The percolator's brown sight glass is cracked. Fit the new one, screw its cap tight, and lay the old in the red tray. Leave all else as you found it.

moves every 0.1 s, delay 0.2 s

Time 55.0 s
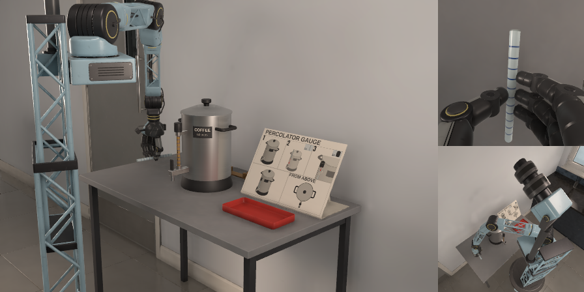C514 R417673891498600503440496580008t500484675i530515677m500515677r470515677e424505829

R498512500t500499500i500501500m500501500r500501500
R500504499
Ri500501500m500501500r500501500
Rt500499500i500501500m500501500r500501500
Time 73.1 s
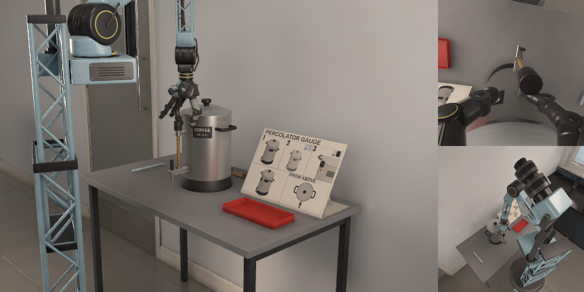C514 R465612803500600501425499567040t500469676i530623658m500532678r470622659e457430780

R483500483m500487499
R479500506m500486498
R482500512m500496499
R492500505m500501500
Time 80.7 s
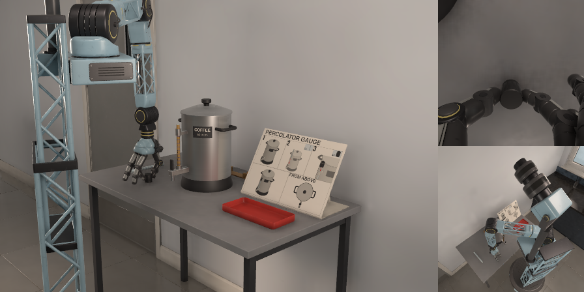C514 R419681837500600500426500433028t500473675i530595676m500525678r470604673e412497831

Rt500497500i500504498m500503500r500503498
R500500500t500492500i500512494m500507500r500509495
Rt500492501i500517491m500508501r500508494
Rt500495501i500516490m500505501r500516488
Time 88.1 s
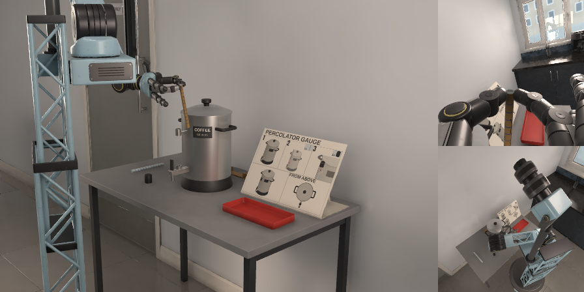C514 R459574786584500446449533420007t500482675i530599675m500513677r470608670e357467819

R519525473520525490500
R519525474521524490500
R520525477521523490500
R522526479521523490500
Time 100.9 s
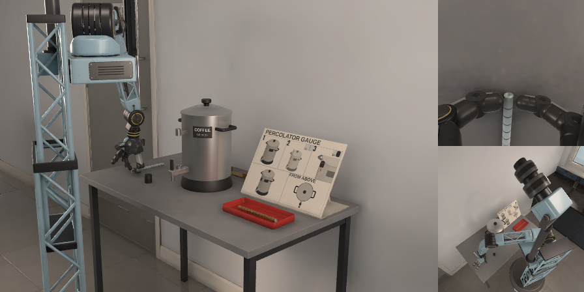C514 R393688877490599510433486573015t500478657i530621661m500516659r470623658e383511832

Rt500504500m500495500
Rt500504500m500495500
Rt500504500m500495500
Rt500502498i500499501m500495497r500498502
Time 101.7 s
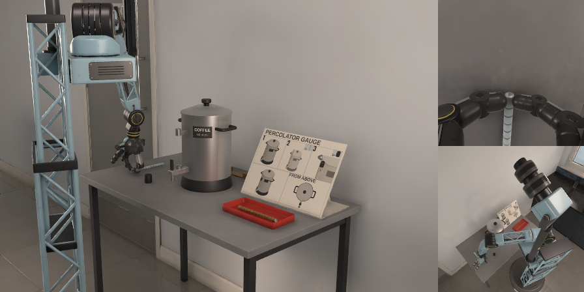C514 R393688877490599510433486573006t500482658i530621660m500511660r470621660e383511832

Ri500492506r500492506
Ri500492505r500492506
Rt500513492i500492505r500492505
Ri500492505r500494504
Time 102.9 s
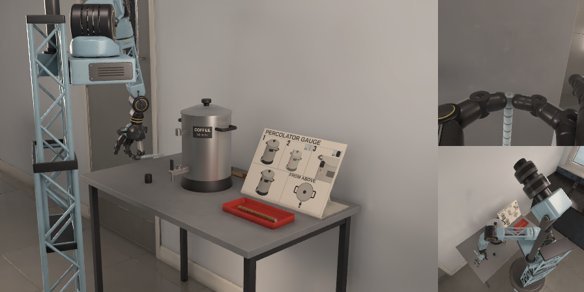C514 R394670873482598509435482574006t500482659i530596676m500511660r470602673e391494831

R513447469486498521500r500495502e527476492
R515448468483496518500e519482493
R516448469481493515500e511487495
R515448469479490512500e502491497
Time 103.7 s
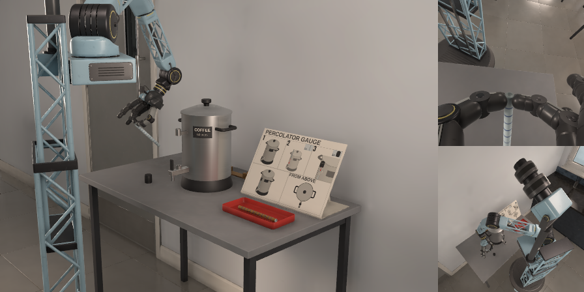C514 R406621845445574461432487572006t500482659i530594676m500511660r470595676e407471825

R516457476474476500500
R517461477475475501500e477518506
R518464478476474502500
R518466479478473502500
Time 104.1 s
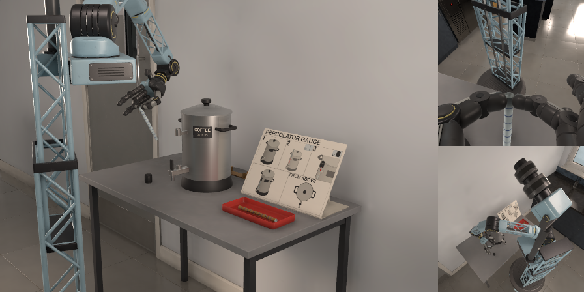C514 R412603835460556428415505552006t500482659i530594676m500511660r470595676e400473827

R520468479479473502500
R521470479480472503500e472508501
R521472480482471503500e468503499
R521475482484469502500e465495495
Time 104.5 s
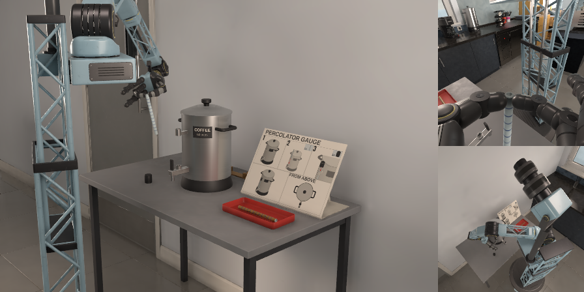C514 R422586824495526404401512508006t500482659i530594676m500511660r470595676e391477828

R522477482487468502500e464488492
R523480482490468501500e461482488
R522482483492467500500e459479485
R521485484494466500500e459476482
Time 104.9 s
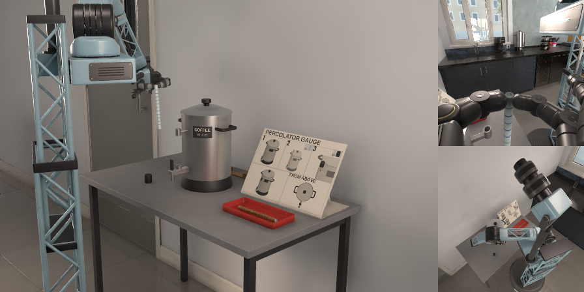C514 R431577816531509405405507469006t500482659i530594676m500511660r470595676e378474826

R521487484497466500500e459475479
R521489484498466500500e458478477
R521492485498467500500t500513491m500482490e457482477
R519496485498467500500e458491479
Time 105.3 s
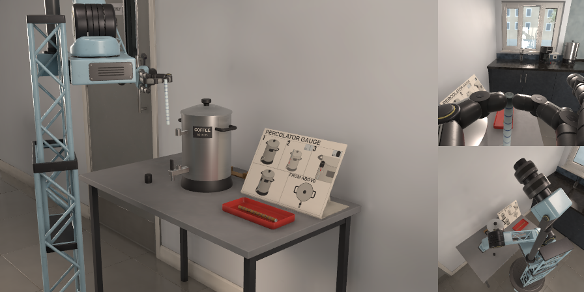C514 R444569809575502434434502425006t500482659i530594676m500511660r470595676e361465819

R518499486499468500500e461499482
R515505488499475500500e476506492
R511509491499482500500e492510501
R506508496499490500500e499507503
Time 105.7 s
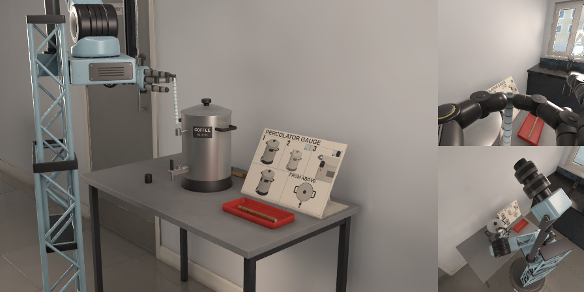C514 R452568804597500474474501403006t500483658i530594676m500512661r470595676e345461811

hold
hold
hold
hold
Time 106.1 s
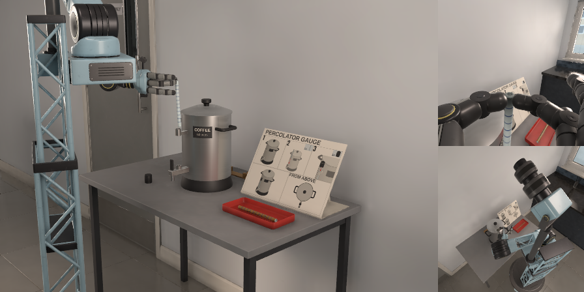C514 R454571802599500486486500401006t500483658i530594676m500512661r470595676e343464811

R501500500
R501500500
R502500500
hold
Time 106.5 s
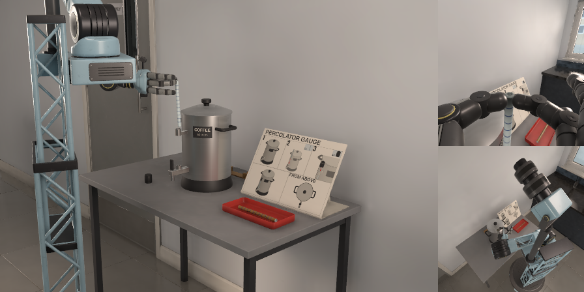C514 R455571802599500486486500401006t500483658i530594676m500512661r470595676e343464811

hold
hold
R500499499501500503500e508489499
R501498498502500505500e515480498
R501498498502500504500
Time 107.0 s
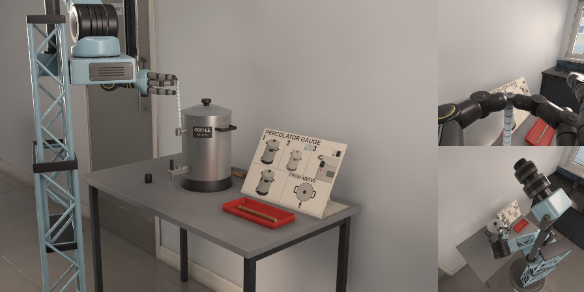C514 R455571802599500486486500401006t500483658i530594676m500512661r470595676e343464812

hold
R499500499
hold
hold
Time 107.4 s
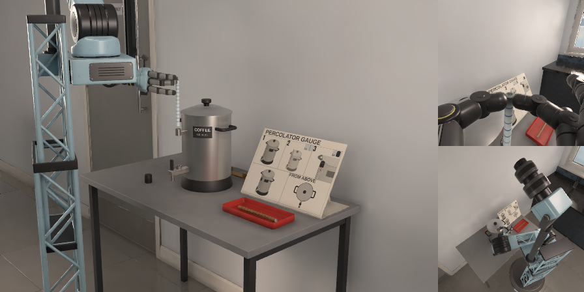C514 R455570802599505486486501401006t500483658i530594676m500512661r470595676e347458811

hold
hold
hold
hold
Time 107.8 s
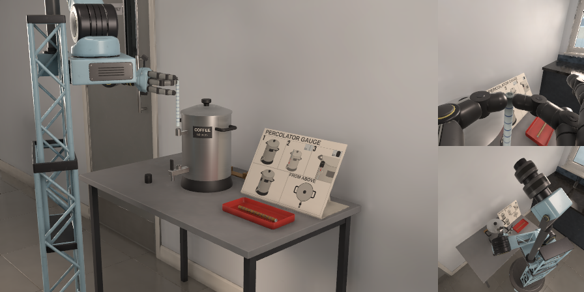C514 R455570802599505486486501401006t500483658i530594676m500512661r470595676e347459811

hold
R500502500
R500504500499500500500
R500505500
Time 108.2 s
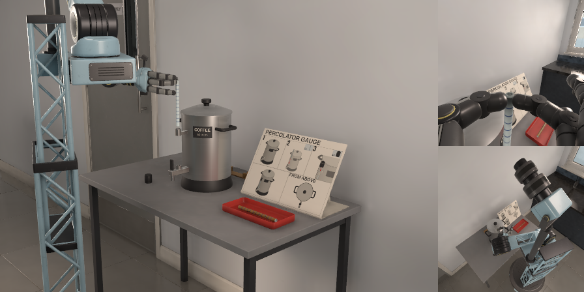C514 R455570802599505486486501401006t500483658i530594676m500512661r470595676e347459811

R500505499
R500505499
R501505500
R501504500
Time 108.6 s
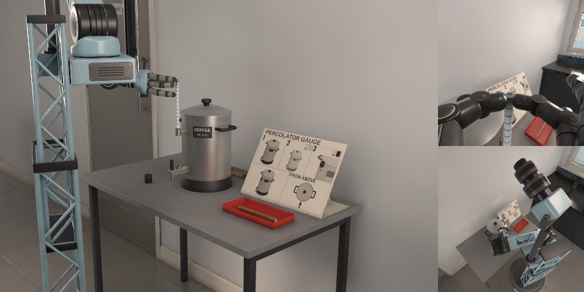C514 R455573802599505486486500401006t500483658i530594676m500512661r470595676e347461812

hold
hold
R500513500
R500527500
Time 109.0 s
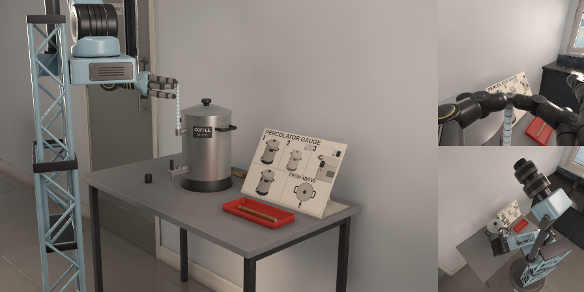C514 R455574802599505486486500401006t500483658i530594676m500512661r470595676e347463813

R500535500
R500536500
R500537499
R500537499
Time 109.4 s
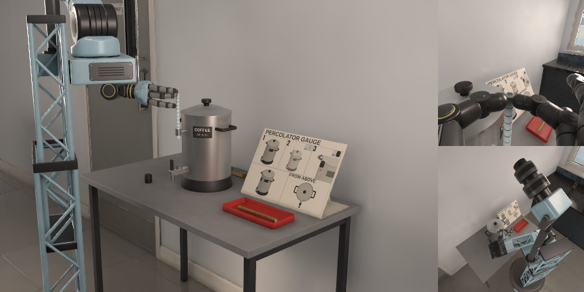C514 R455586802599504486486500401006t500483658i530594676m500512661r470595676e347472817

R500537500
R500536499
R500532499
R500526499e499524503
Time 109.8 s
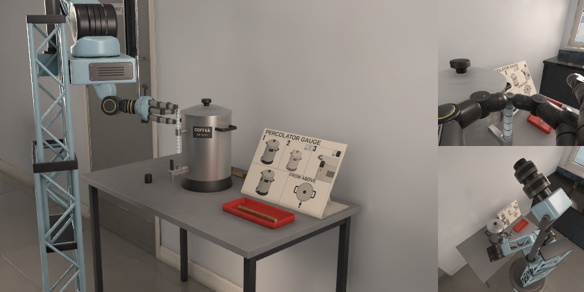C514 R455600802599504486486501401006t500483658i530594676m500512661r470595676e347489821

R500515499t500512492m500481488e498513501
R500505499
hold
hold
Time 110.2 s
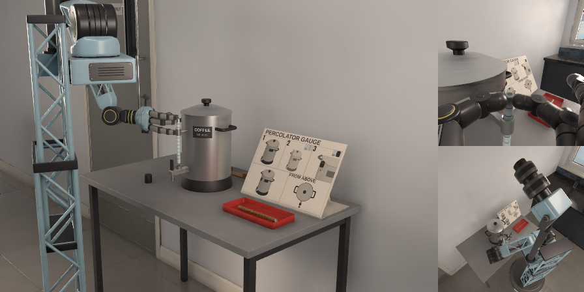C514 R455611802599504486486501401006t500483658i530594676m500511661r470595676e347500823

hold
R500501499499500501500
R500503499
R500504499
R500505499
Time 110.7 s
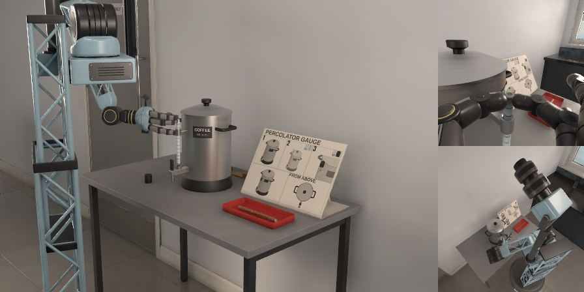C514 R455611802599505486486501401006t500482658i530594676m500511661r470595676e347500823

R500505499
R500505499
R500505499
R501505499
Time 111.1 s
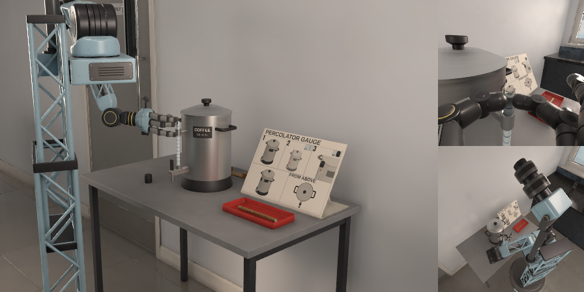C514 R455614802599505486486500401006t500482658i530594676m500511661r470595676e348502823

R501506499
R500505499
R500503499
hold
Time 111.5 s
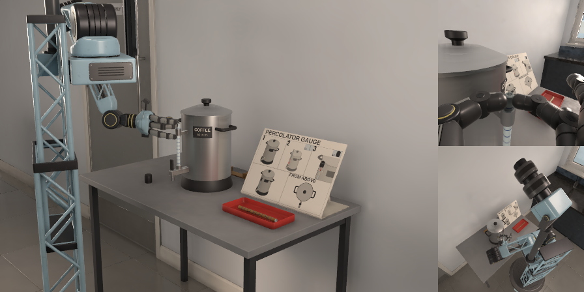C514 R455616802599505486486500401006t500482658i530594676m500511661r470595676e348504824

R500500499
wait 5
R501499499t500510494m500486491
R501498499t500503498m500495497
Rt500499500m500501500
hold
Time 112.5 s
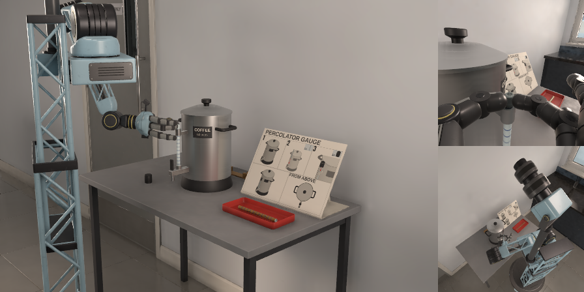C514 R455617802599505486486500401006t500482658i530594676m500511661r470595676e348505824

Rt500499500m500502500
Rt500498500
Rt500496500i500504498m500504500r500504498
Rt500494500i500512494m500508500r500512494
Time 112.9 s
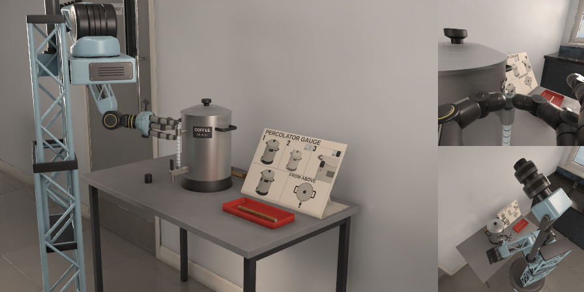C514 R455616802599505486486500401008t500481658i530594676m500512661r470595676e348505824

Rt500492500i500516491m500510500r500520489
R499499500t500490501i500520488m500511500r500519488
R493499501t500493500i500514491r500515489
R487499501t500497500i500509494m500505500r500510492
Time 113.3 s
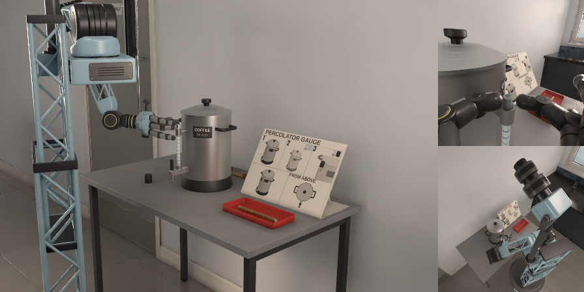C514 R455616802599505486486500401020t500476658i530604671m500519661r470607670e348505824

R483499502i500508494r500507495
R483499502r500504497
R485500502
R488499501i500502499
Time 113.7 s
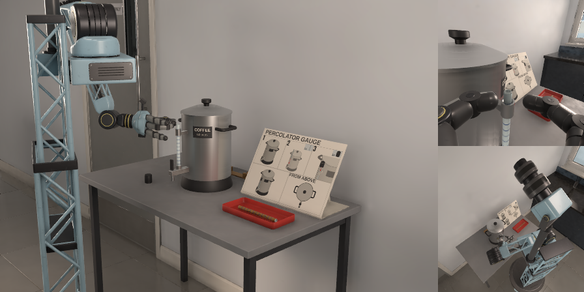C514 R451616803599505486486500401034t500470658i530619662m500527661r470622659e346503823

R493499500
hold
hold
hold
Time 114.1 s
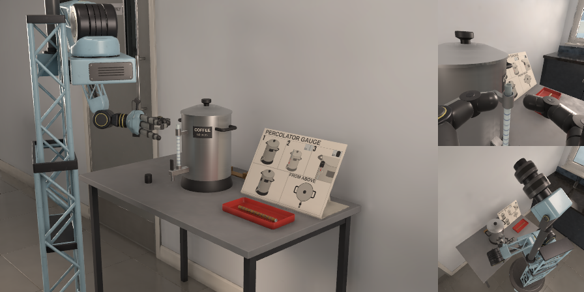C514 R445616804599505486486500401035t500470658i530625657m500528661r470624657e344502822

Rt500498502m500502502
Rt500486512m500516512
Rt500465520m500538519
Rt500447515m500548515
Rt500454506m500540505
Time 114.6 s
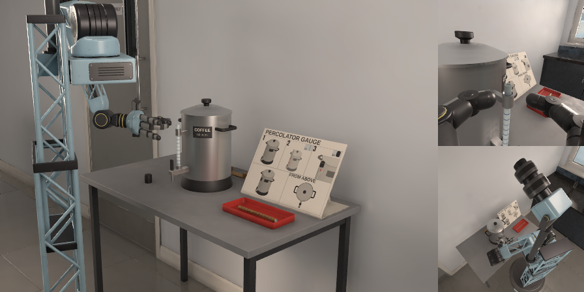C514 R445616803599505486486500401043t500466662i530624658m500532665r470624657e344502822

Rm500525499
Rt500487497m500513498
hold
hold
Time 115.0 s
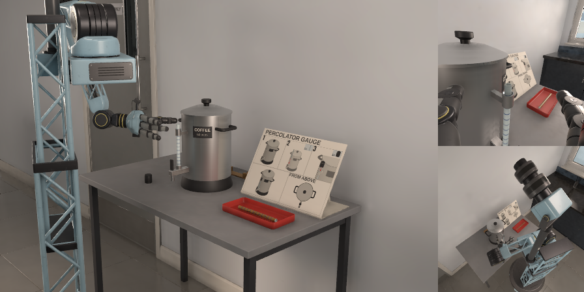C514 R445616803599505486486500401152t500411677i530624658m500587679r470624657e344502822

R496502502501501503500t500502499m500497499
R491505505503502506500t500506500m500493500
R489507508505504509500t500509500m500491500
R490510509506505512500t500510500m500490500
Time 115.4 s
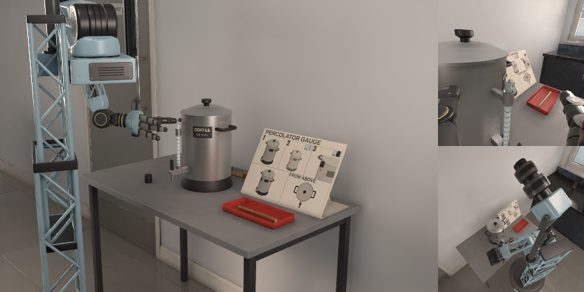C514 R445616804599507486486500401152t500409676i530624658m500589679r470624657e344501822

R492512511507506514500t500510499m500490499
R492513511507506515500t500508499m500490499
R492513511508506515500t500506499m500490499
R492513511508506516500t500506500m500490500
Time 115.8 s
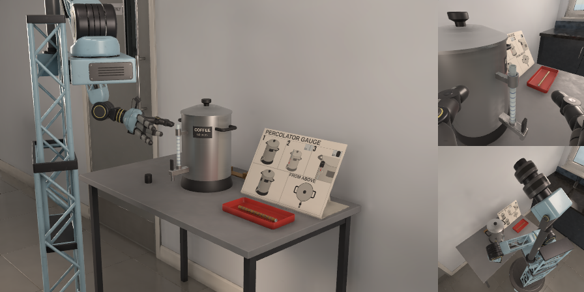C514 R440621808594527480477507403129t500422676i530624658m500574678r470624657e350491823

R491514512508506516500t500507500m500489500
R491515513508506516500t500508500m500489500
R491517513508506515500t500508500m500489500
R491517513507506515500t500509500m500489500
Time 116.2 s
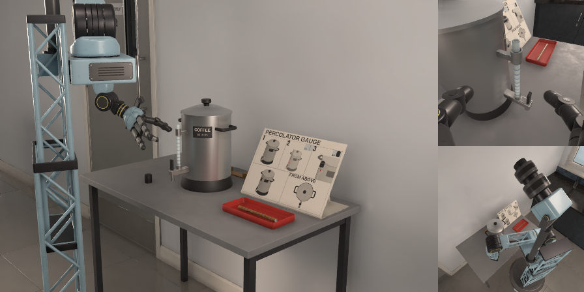C514 R436628813584549476467512406109t500429676i530624658m500561678r470624657e361481824

R491518513507506516500t500509500m500489500
R490518514508506516500t500509500m500489500
R490519514508506516500t500509500m500489501
R490519514508505516500t500509500m500488500
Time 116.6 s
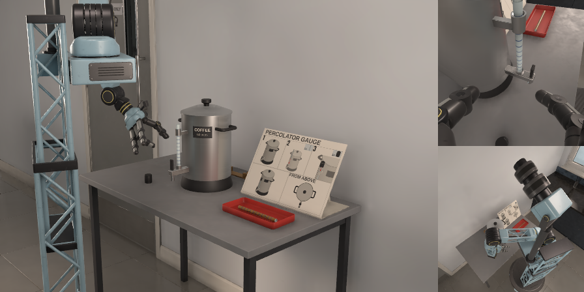C514 R431636819569569476456513411086t500439676i530624658m500548678r470624657e373475825

R491520513508505516500t500509500m500495500
R492519512508506516500t500509500m500495500
R492518512508506516500t500510500m500497500
R492517512508506516500t500511500m500497500
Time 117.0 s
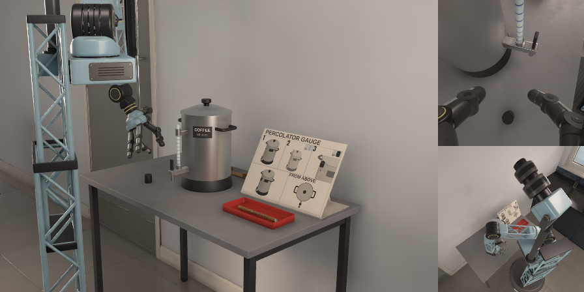C514 R426645826550584480445513417065t500449676i530624658m500537678r470624657e385472826

R493517511508506516500t500503500m500499500
R494516510508506516500t500504499i500499500m500491498r500499501
R494517509508506516500t500502500i500501499m500499500r500500499
R494519508508506515500t500505500
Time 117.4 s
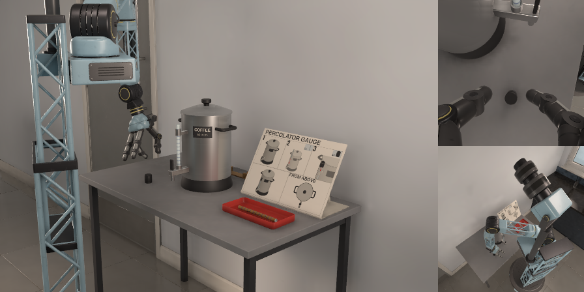C514 R423652831531594486437510423053t500458676i530624658m500534678r470624657e398472827

R494522507507505514500t500505500
R495523507506504513500t500503499m500497499r500503497
R497523504505503510500t500508498i500499501m500486496r500501499
R499521501503502506500t500502500i500503497m500501500r500505496
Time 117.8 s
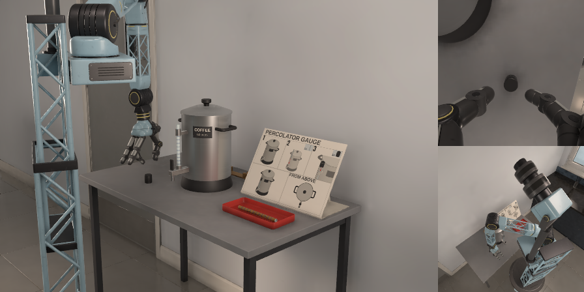C514 R420660835510599495429503430048t500462676i530622659m500533678r470620661e410477827

R499516500i500503497
R500511500t500498501r500505496
R500506499i500503497m500504501r500504496
Rr500502498
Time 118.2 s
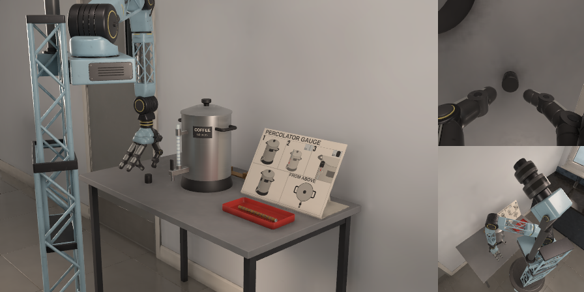C514 R419669837500600499426500432041t500465675i530622659m500530677r470621660e415485828

Ri500504496
hold
R501501500
R500509499
R500517499
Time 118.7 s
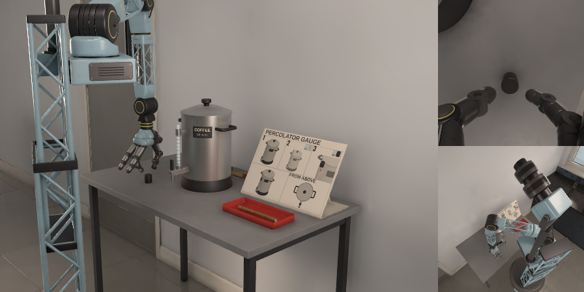C514 R419671837500600499426500432046t500464676i530622659m500533678r470625657e414486829

R500520499
R500517499t500501500i500503498m500498500
R499513500t500505500m500495500
R499508500t500504499i500501499m500493498r500499501
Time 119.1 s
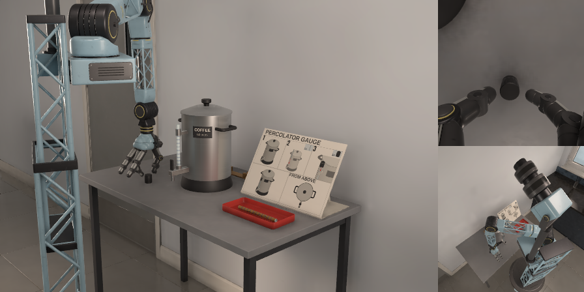C514 R419677836500600499426499432046t500464676i530622659m500533678r470625657e413492830

R500504500t500501500i500501499m500499500r500500499
Rt500502500m500499500r500500499
Rt500506499i500498502m500492498r500498502
Rt500500501i500501500m500500501r500501500
